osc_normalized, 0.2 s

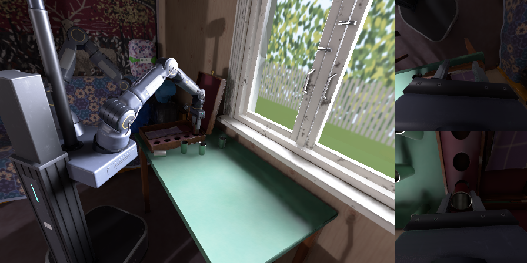R 588 -367 106, 0 0 -100, 58 81 0, 44. L 373 12 152, 0 0 -100, 85 52 0, 55. Base. Camera -550 -783 669, 84 30 -45, 36 -93 6

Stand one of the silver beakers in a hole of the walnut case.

[0.001, 0.000, -0.019, 0.000, 0.000, 0.000, 0.34, 0.000, 0.000, 0.000, 0.000, 0.000, 0.000, -0.01, 0.000, 0.000, 0.000]
